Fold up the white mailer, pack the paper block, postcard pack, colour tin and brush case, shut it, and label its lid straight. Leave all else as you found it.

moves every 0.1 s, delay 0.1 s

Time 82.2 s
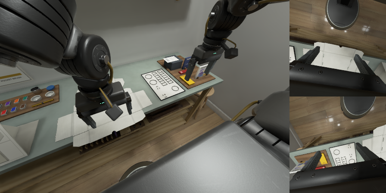C548 R561565341499600500409500458110e611485304 L473572291500600500409500459110e412490277 E475548

hold
R500498500 L500498500
R500493500e500493500 L500493500e500494500
R500486500e500486500 L500487500e500486500
R500480499e500480500 L500480500e500480500
R500475499e500477499 L500475499e500476498
R500473500e499475498 L500472499e500475498
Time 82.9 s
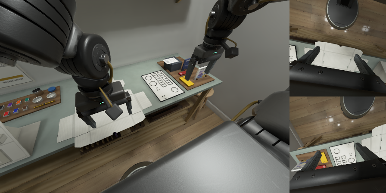C548 R561565341499600500409500458110e611484304 L473572291500600500409500459110e412490277 E475548

R500473500e499475498 L500473500e500475498
R500477500e500478500 L499477500e500478500
R500478500e500478500 L500478500e500478500
R500478500e500478500 L500478500e500478500
R500479500e500478500 L500479500e500478500
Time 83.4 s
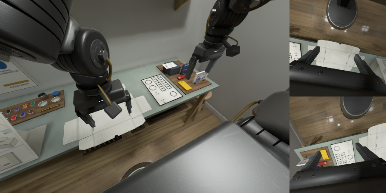C548 R561564341499600500409500458110e611484303 L472570291500600500409500459110e412489276 E475548

R500478499e500478501 L500479500e500478500
R499478499e500478501 L500479499e500478501
R499477500e500477500 L500477500e500478500
R500477500e500477500 L500477500e500478500
R500477500e500477500 L500477500e500477500
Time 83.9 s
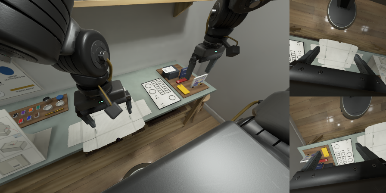C548 R561564341499600500409500458110e611484303 L473570291500600500409500459110e412489276 E475548

R500478500e500478501 L500478499e500477500
R500480500e500478501 L500479500e500478501
R500484500e501480503 L499484500e500481503
R500490500e501488503 L499490500e500488503
L500497500
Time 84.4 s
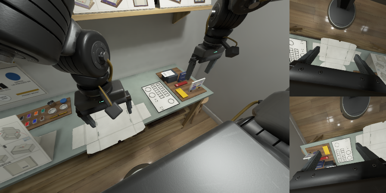C548 R561565342499600500409500458110e611484304 L473571291500600500409500459110e412490277 E475548

hold
hold
hold
hold
R500499499500500500460 L489496502502481499500e491489487
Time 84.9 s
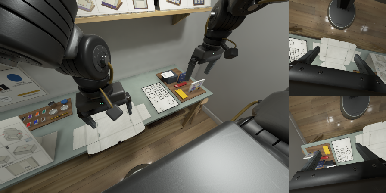C548 R561565342499600500409500458110e611485304 L473572291500600500409500459110e412490277 E475548

R500500500500500500460 L479494504505463499500e482488481
R499500499500500500460 L473492505506452498500e476491481
R498499499500500500460 L473493505506452498500
R499499500500500500460 L472493506506451497500e480493483
R500500500500500500460 L473493506506452497500e484488477
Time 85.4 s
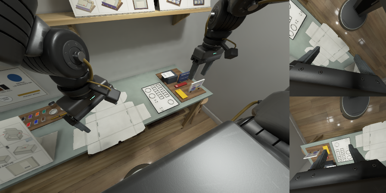C548 R561565341499600500409500458060e611485304 L462569293500600508453507412110e405487271 E475548

R501500500500500500460 L474492506506452496500e484489477
R501500499500500500461 L473492505506451496500e484494481
L473493505506452495500
L472493505506452494500
L472493506507452493500e486493479
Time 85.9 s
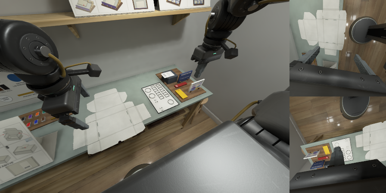C548 R561566341499600500409499458000e611485304 L449566296497598517534517407110e396483261 E475548

L473493506507452493500e488489475
L474492505508452492500e488493478
L474492504508453491500e485499483
R500499500 L472492505508453490500e484502484
L471493506508453490500e488497481
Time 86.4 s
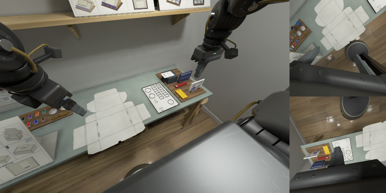C548 R561566341499600500409499458000e611485304 L435562299493596526592516465110e388481252 E475548

L472493506508453489500e492494478
L474492505508454488500e491496480
L474492505509454488500e488501483
L473492505510454487460e487504486
L472493505510453486460e486505487
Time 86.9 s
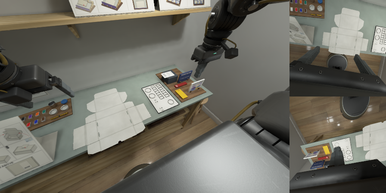C548 R561565341499600500409499458000e611485304 L422558302490594532590495543110e382480242 E475548

L472493505509454486460e491500484
L472493505509454485460e495497482
L473492505510455485460e493499483
L474492505511455485460e490504486
L472492505511455484460e489506489
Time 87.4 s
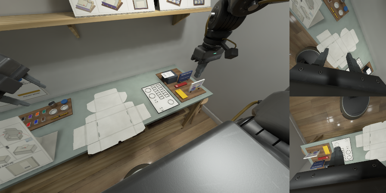C548 R561566341499600500409499458000e611485304 L408555305486591538529467590050e377481234 E475548

L472493505511455484460e490506490
L473493505510458485472e491505492
L483496503507473490500
L494498501503488496500
hold
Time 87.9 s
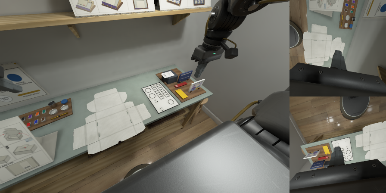C548 R561565341499600500409499458000e611485304 L397552307482589541464455581000e373484230 E475548

hold
hold
hold
R500499500
R502499500501500501500
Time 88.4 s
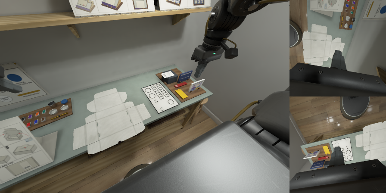C548 R561565341499600500409499458000e611485304 L397552307481589541463455581000e373484230 E475548

R505498501501500502500
R508498501502500503500e511504492
R510498501502500503500e513505489
R511498501502500504500e516507488
R513498501502500505500e518510487
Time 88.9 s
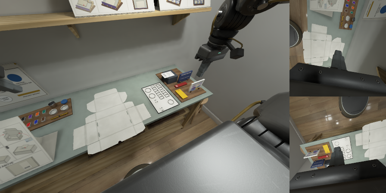C548 R564565342495600503409497458000e615486301 L397552307481589541463455581000e373484230 E475548

R514498502503500506500e521513486
R514500501504500506500e523516485 L500500500
R514501501504499507500e524519485
R514501501504498508500e524522485
R512503501504497509500e524525485
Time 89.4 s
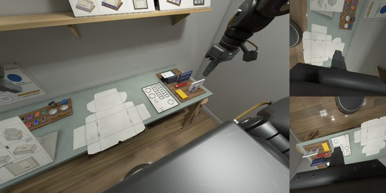C548 R571565343484598508410489457000e626494294 L397552307481589541463455581000e373484230 E475548

R510505501504496509500
R508507501504495509500
R506508502505494510500e521535492
R502509503505493510500e519536494
R497510504505491510500e517538499
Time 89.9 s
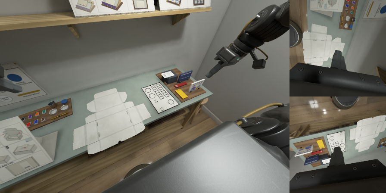C548 R575567343467594514417478449000e638509288 L397552307481589541463455581000e373484230 E475548

R492511504506489510500e514541504
R488510505507488509500e511540507
R483509506507487509500e507541513
R478508507507485509500e503539518
R474506507508484508500e498535522
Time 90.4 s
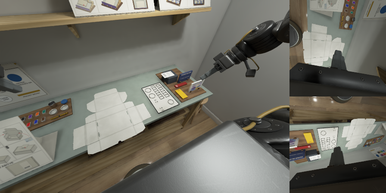C548 R569572346449585515433472431000e644529290 L397552307481589541463455581000e373484230 E475548

R471504507510483507500e494533525
R468501507511482506500e491528528
R466497507511481504500e487521531
R464495506512481503500e484515533
R463493505513481502500e482510533 Le500500499
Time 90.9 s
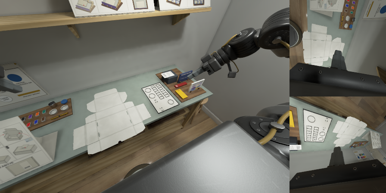C548 R554573350437577511461481410000e641544303 L397552307481589541463455581000e373484230 E475548

R463490504514480501500e480505532
R465487503514481500500e478497530
R466486502514481498500e477491531
R468485501515482497500e476486528
R471484501516482496500e476482525
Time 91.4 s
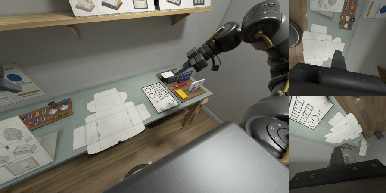C548 R537567351435575508493504400000e631545319 L397552307481589541463455581000e373484230 E475548

R474484500516483495500e478479521
R477483500515485495500e478475517
R479483499515486494500e478473515
R482484499514487494500e480472511
R485485500514488493500e483472508
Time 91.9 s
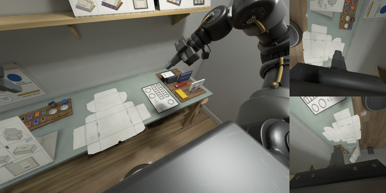C548 R525559351440579511521529407000e620534329 L397552307481589541463455581000e373484230 E475548

R488485500513490493500e484472505
R490486500512492493500e486474503
R492487500511493494500e487475501
R493488500511493494500e489476499
R495489500509494495500e491479498
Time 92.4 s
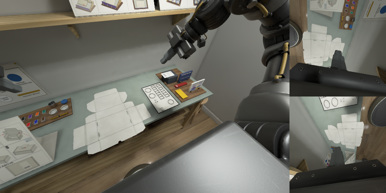C548 R519553352447583519539544419000e613521332 L397552307481589541463455581000e373484230 E475548

R497491500508495495500e492482497
R498492501506496496500e494486498
R498494501505497497500e495489498
R499495501503498498500
R500498500502499499500
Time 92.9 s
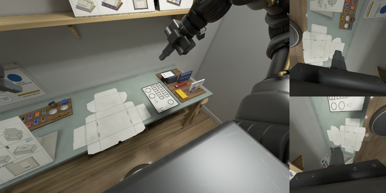C548 R518549352451584525548549428000e609512331 L397552307481589541463455581000e373484230 E475548

R500499500
hold
hold
R497526503503491495500e499499500 L511523508498501495540
R495553506506481489500e495502504 L521546517497502491500
R494570509508475486500e488511513 L527561524495502488500
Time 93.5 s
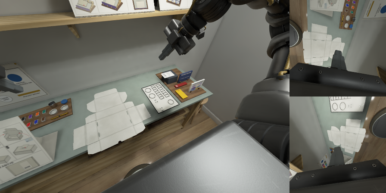C548 R517551353452584525553550431000e608512331 L398555308483590541463456582000e372485232 E475548

R493571511508474486500e483518520 L527562526495502487500
R494570510508475486500e479521523 L528562525495502487500
R495569508508475486500e476522523 L529560522496502488500
R495569507508475486500e473522523 L530560521496502487500
R495569508508475486500 L529559521496502487500
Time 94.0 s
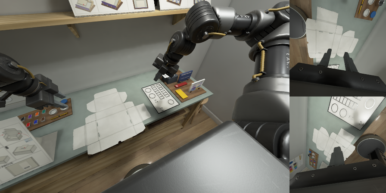C548 R514585357465592519586540467000e600519339 L412584319503595533458472586040e370501253 E475548

R495570510508475486500 L528561523495502487500
R495569511508475487500 L528560524496502488500
R495569511508474487500 L529560523496502487500e506551531
R495569510508474486500 L529559522496502487500e510551529
R495569510509475486500 L528559522496502487500e513553527
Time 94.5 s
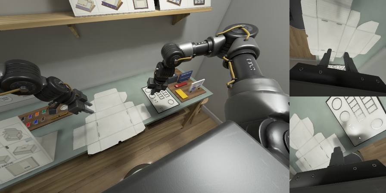C548 R512619361479596518597519512000e584533350 L426614329524594524457488589040e371525270 E475548

R494564509508477487500 L526556521496501488500e514552523
R496542507506484492500 L517537514
L508515506
L502500501501500499500
R501498498
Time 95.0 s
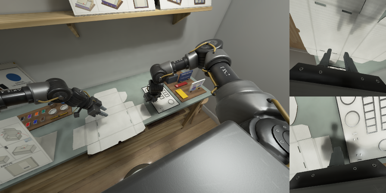C548 R510643365489597523590500543000e571546354 L436635337538591518457500590040e377543279 E475548

hold
hold
hold
hold
R500500500
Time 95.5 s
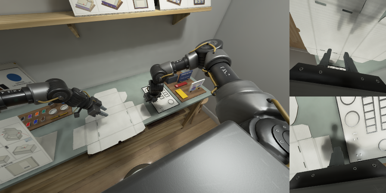C548 R510643365489597524591500543000e571546354 L436635337539590518457500590040e377544279 E475548

hold
hold
hold
hold
hold
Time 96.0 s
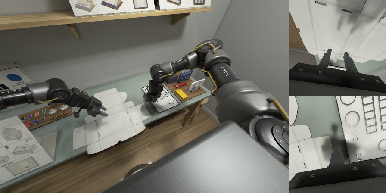C548 R510643366489597524591500542000e571546355 L436635337539590518457500590040e376544279 E475548

R498513498 L499515500
R496527496 L498530500
R495535496 L497541500
R495531498 L498540501
R497524498 L499535499500501501500
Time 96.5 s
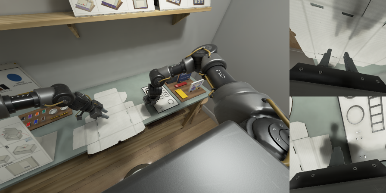C548 R508651365489597524591500542000e568553355 L436644338539590518457500590040e377550280 E475548

R499517498500500500500 L499528499e507516504
R500509499 L499521499
L500516499
L500510500
hold
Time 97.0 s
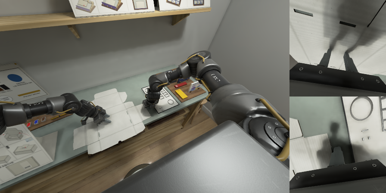C548 R507659365489597524591500543000e566558355 L435658338538591518458500591040e380560282 E475548

hold
R497503498 L499507501
R494502497 L499509502
R490502496
R489502496
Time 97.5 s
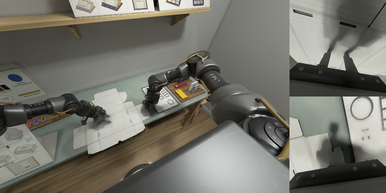C548 R506659364490596524591499542000e565559356 L435658338538591518458500591040e379560283 E475548

R491502498
hold
hold
R495497500497500504500 L499509502
R495491500496500508500
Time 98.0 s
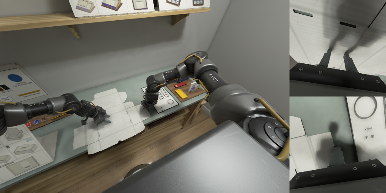C548 R505659364490597524591499542000e563559356 L435658338538591518458500591040e379560283 E475548

R493485499494500512500
R491482498493500514500
R488481497494500513500
R485481495495500511500
R481483494496499508500
